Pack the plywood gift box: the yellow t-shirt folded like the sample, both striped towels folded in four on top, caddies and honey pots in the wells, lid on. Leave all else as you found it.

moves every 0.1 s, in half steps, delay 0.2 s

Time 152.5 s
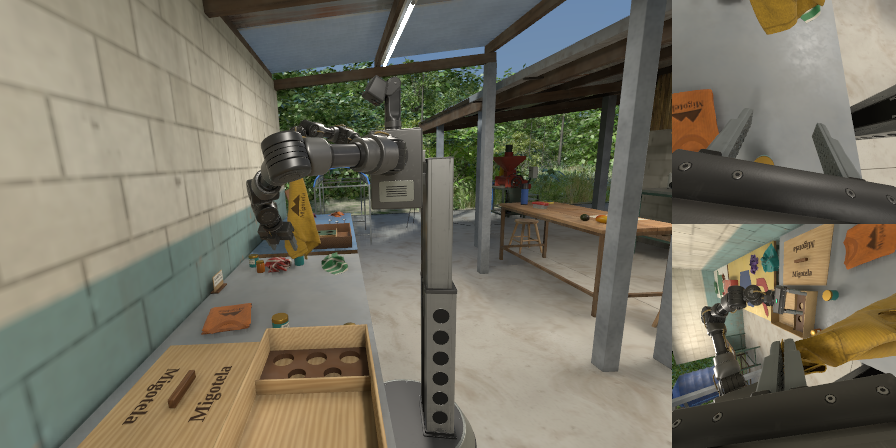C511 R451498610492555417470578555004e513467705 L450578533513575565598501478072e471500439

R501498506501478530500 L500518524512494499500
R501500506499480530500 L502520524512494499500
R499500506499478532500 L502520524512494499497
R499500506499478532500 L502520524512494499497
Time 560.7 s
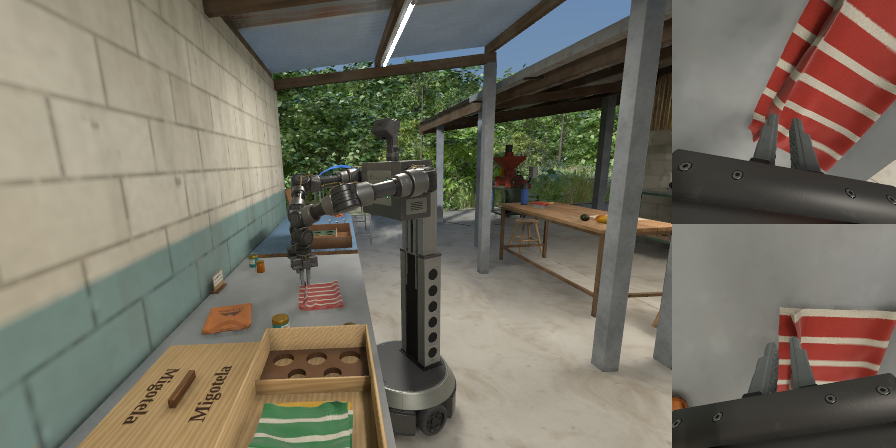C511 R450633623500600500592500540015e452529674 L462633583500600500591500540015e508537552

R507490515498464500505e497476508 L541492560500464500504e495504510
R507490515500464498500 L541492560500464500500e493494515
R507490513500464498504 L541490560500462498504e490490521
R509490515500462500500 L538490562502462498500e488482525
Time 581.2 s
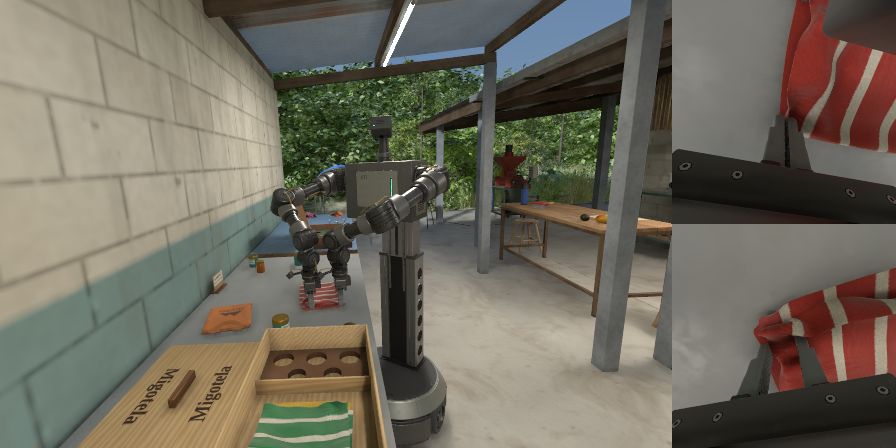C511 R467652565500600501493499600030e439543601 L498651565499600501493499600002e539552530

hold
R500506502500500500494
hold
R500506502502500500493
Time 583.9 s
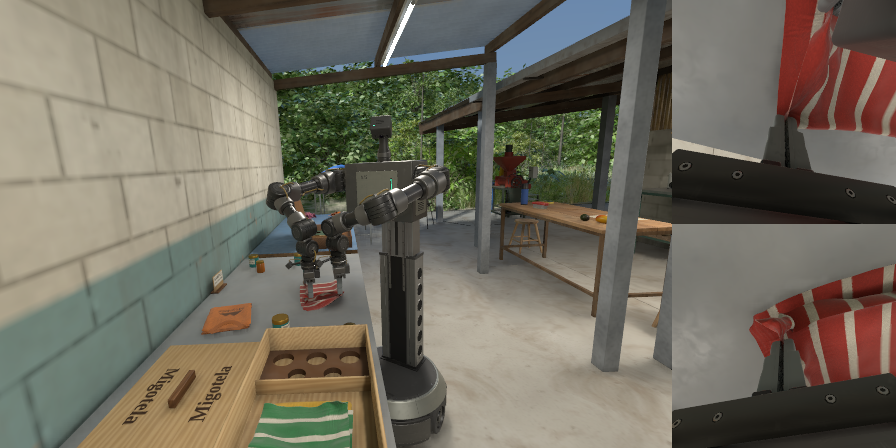C511 R466641569501600501493499600003e434535605 L498638567500600500493500600002e538544529

hold
L500498500
hold
hold
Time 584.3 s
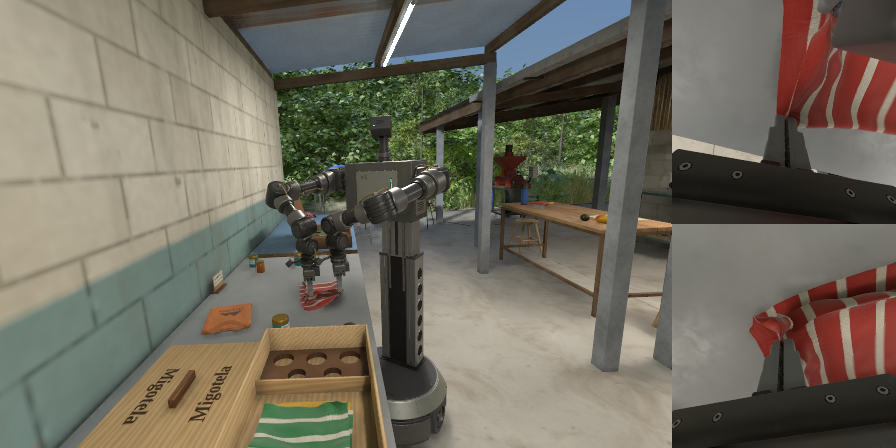C511 R466640569501600501493499600003e434535605 L498636567500600500493500600002e537544529

R502504498 L502504500
R504508498 L504510498
R506512499498500502500 L508518497
R508516499 L509524495498498500500
R510518497 L511526495
R508518497 L511526495
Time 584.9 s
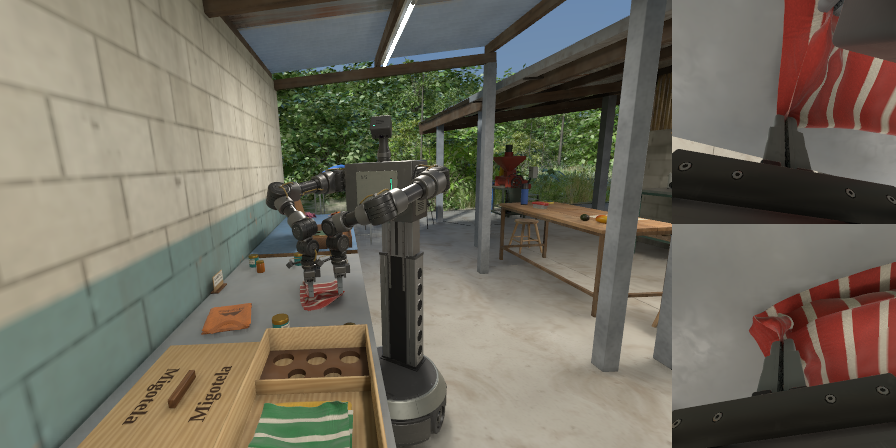C511 R467642569500600500493500600003e434536605 L499639567500600500493500600002e538546529

R508518497 L511526495500500502500
R510518497498498500500 L511528495
R510520497 L510528497e506512499
R510518499 L508526497
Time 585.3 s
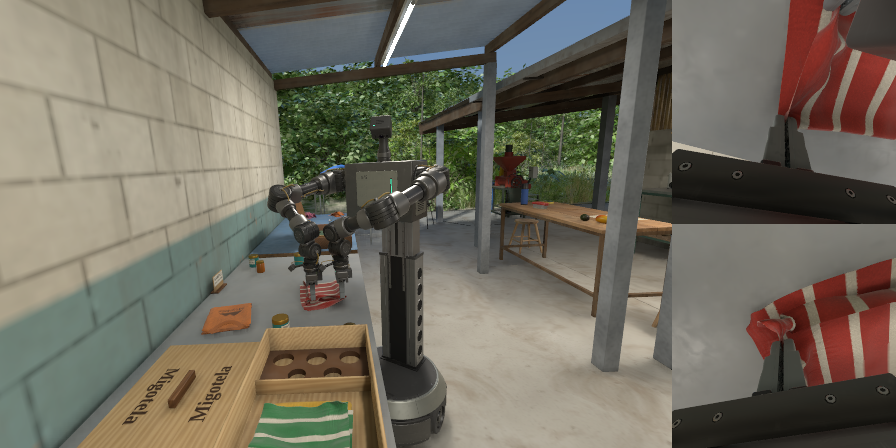C511 R469645568500600500493500600003e436539604 L500644566500600499492501600002e539548528

R506516499 L508522497
R506514499 L506520499
R504510498 L506514499
R504508500 L504510498
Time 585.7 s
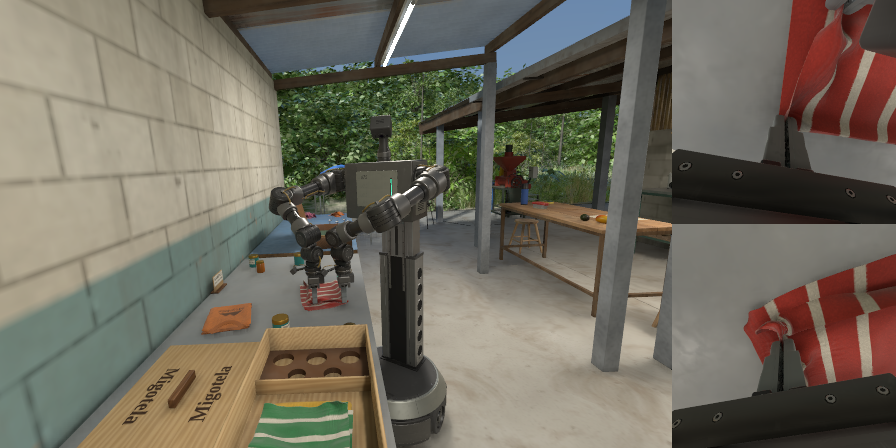C511 R471649568500600499492501600003e437542603 L502649565499600500493500600002e541552528

hold
hold
hold
hold
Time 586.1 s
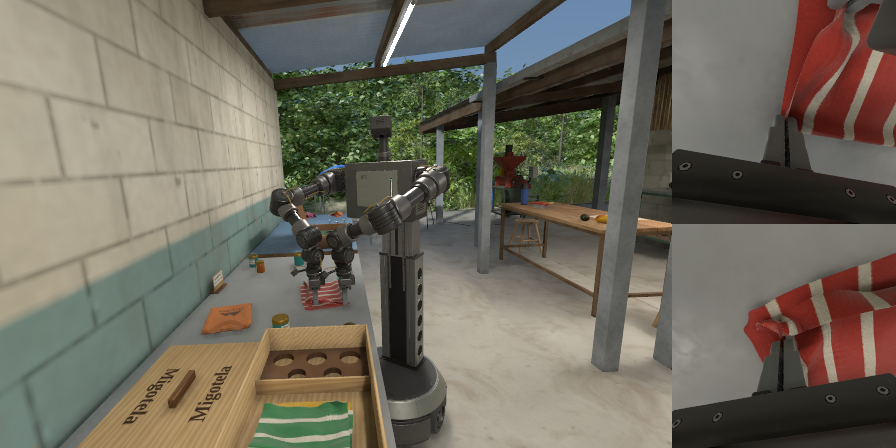C511 R471650568500600499492501600003e438543603 L502650565499600500492500600002e541553528

hold
R500500496500500500510
R501500492502500500512
R501500490
R503498490500500500515
R501498492
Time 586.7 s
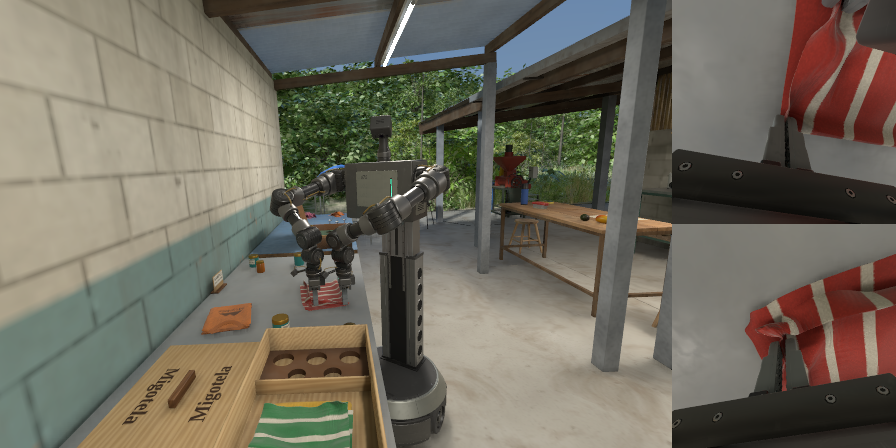C511 R471650567500600500492500600015e439543602 L502650565500600500492500600002e541553528

R501500492500502500508
R501500492
R503500490500500500507
R501500490500500500500
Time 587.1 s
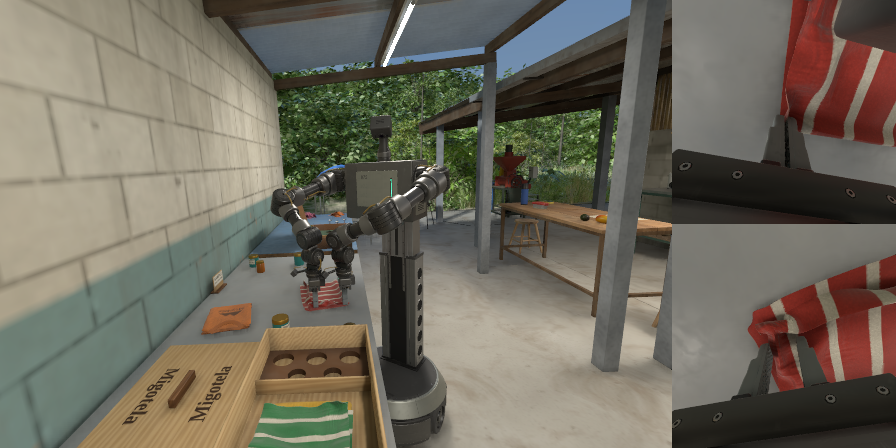C511 R471650565500600500493500600030e439543601 L502650565500600500492500600002e541553528

R501500490
hold
hold
hold
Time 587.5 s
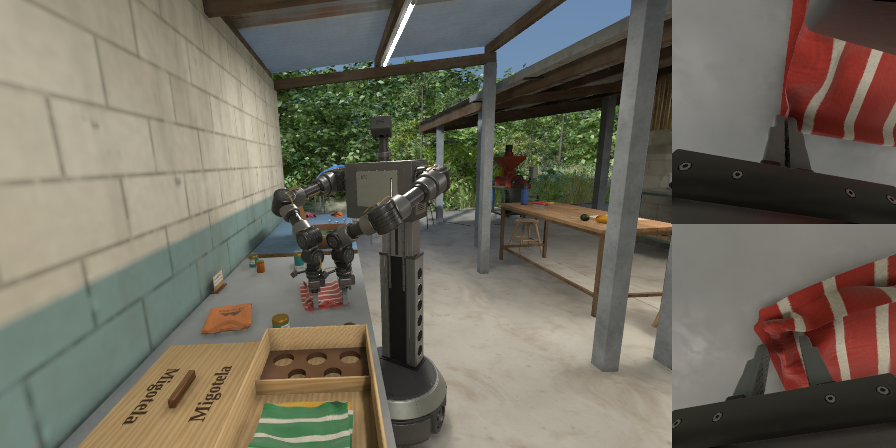C511 R472650563500600500493500600037e441543600 L502650565499600500492500600002e541553528

R500496500
R498492502
R498490504
R497492506e498486498
R497498506e500490496
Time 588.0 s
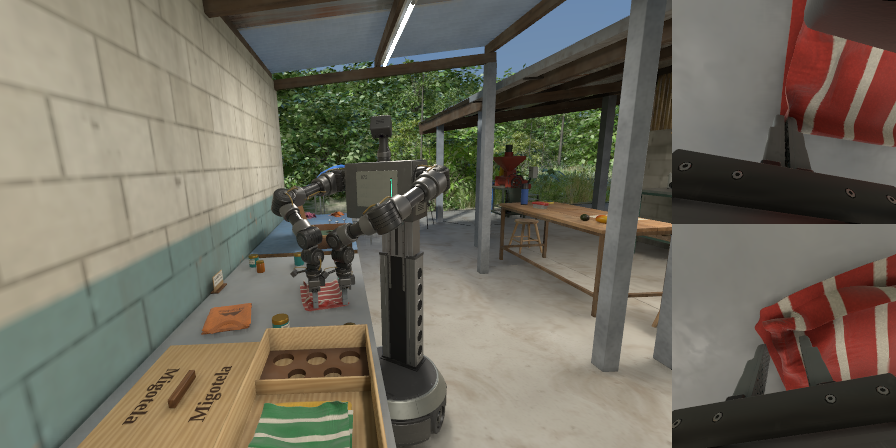C511 R471649564500600500493500600037e440542600 L502650565499600500492500600002e541553528

R495504506e500496498
R498508504502500500500e500508502
R498508502
R500510502
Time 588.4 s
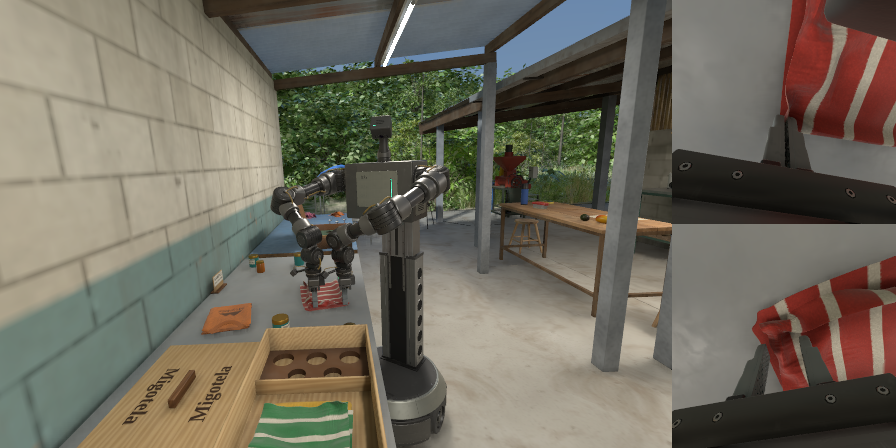C511 R471649564500600500493500600037e440541600 L503650565499600500493500600002e541553528

hold
R502504500
hold
hold
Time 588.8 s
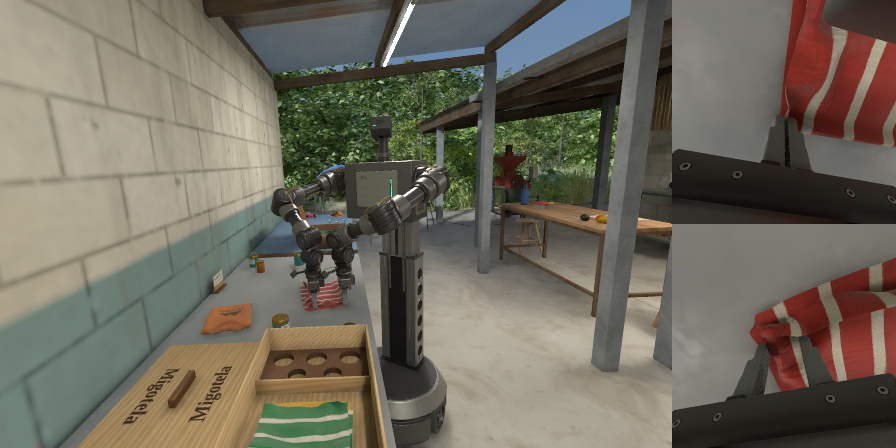C511 R471651565500600501493499600037e440543600 L502650565499600500492500600002e541553528

hold
R500500500
R500502500
R500504500
R500506500
R500506500
R500506500
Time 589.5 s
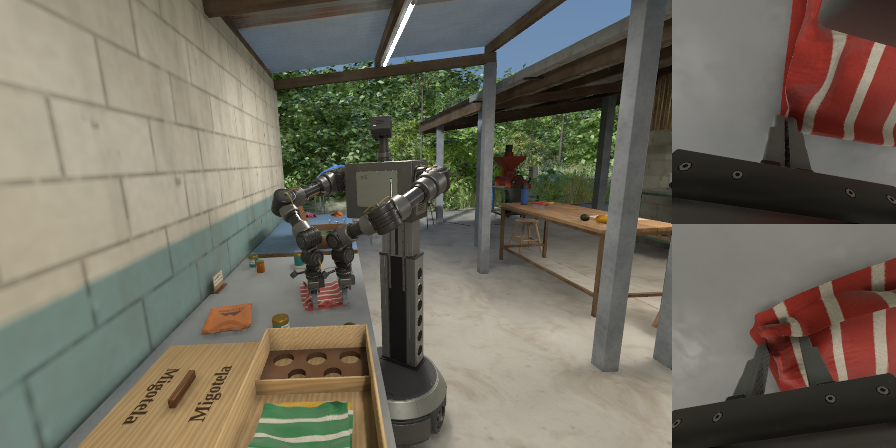C511 R471652565500600501493499600037e440543600 L502650565499600500492500600002e541553528

R500506500
hold
hold
R500506500500500500500
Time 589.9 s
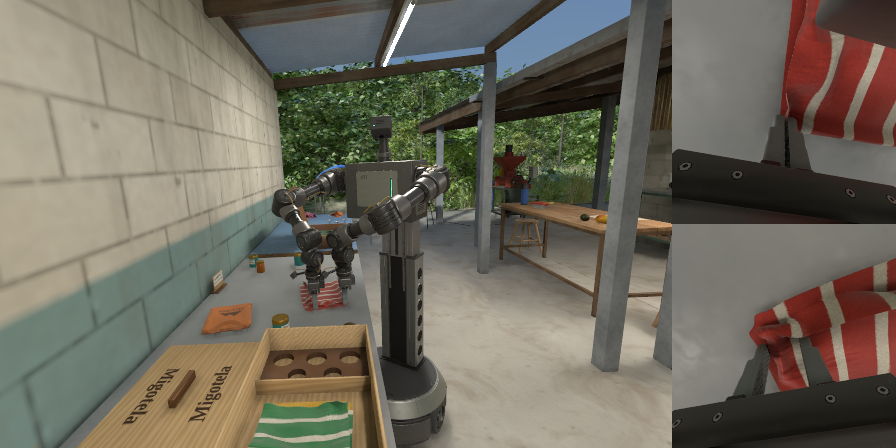C511 R471652565500600501493499600037e441544600 L503650565499600500492500600002e541553528

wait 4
R500504500
hold
hold
hold
R500506500
R500506500498500500500
hold
hold
hold
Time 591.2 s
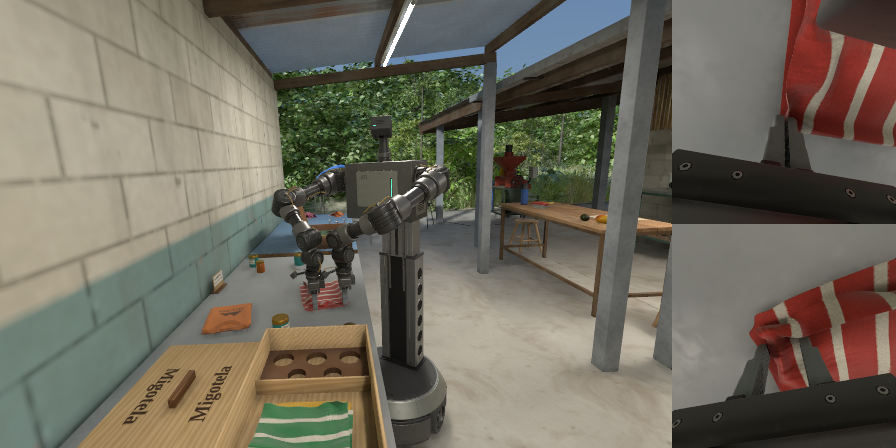C511 R471652565500600500493500600037e440544601 L503650565499600500492500600002e541553528

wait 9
R500508500
R500508500500500500495
R500506500
hold
hold
hold
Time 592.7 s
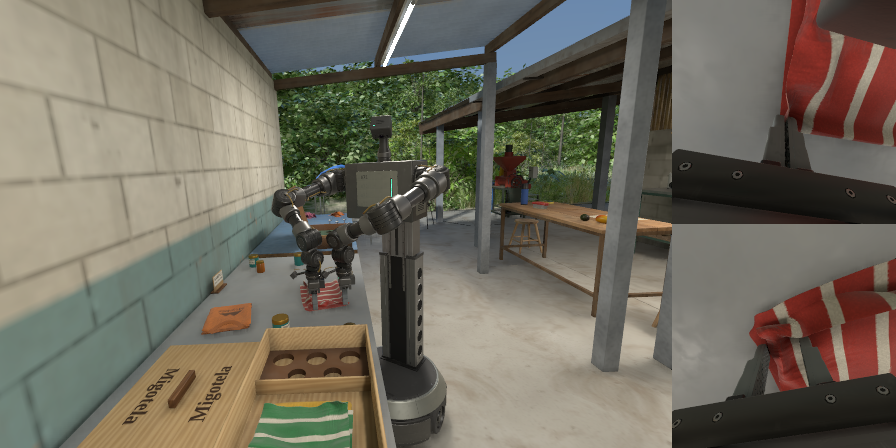C511 R471652565500600500493500600032e440544600 L503650565499600499492500600002e541553528

R500508500
R500508500500500500495
hold
R500506502
hold
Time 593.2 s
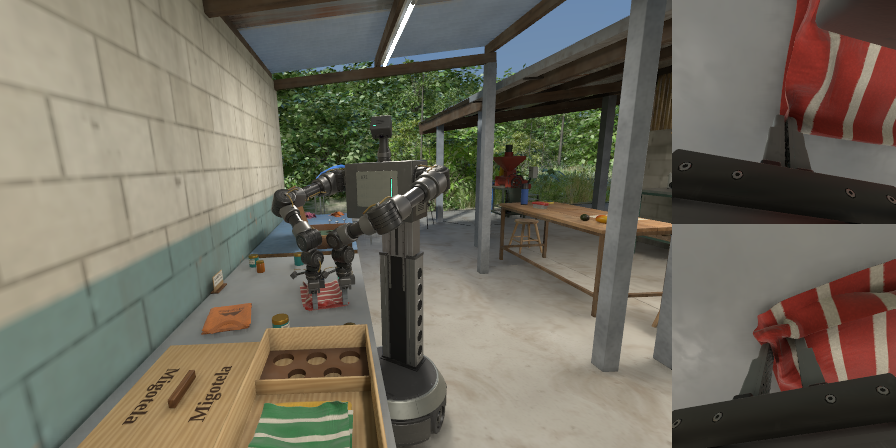C511 R471652564500600500493500600027e440544600 L503650565499600499492500600002e541553528

R500508500500500500495
hold
R500506500
hold
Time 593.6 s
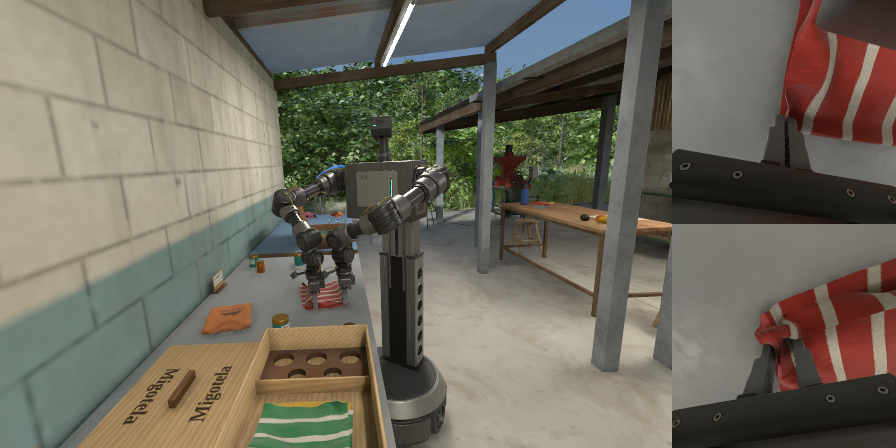C511 R471652565500600500493500600022e440544600 L503650565499600500492500600002e541553528

R500508500500500500496
hold
R500506502
hold
